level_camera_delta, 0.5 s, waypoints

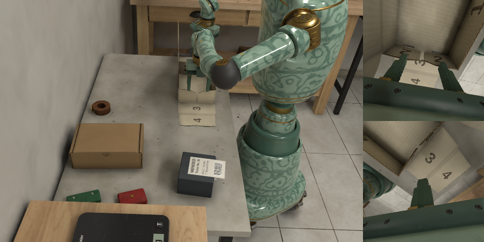R 140 797 1519, -2 100 -2, -83 0 56, 0. L 106 831 1247, -1 100 0, 100 1 1, 65. Base. Camera 911, 3 63 78, 100 -5 0

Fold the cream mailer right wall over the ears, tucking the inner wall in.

R482538588511578503500 L498511499500500499502
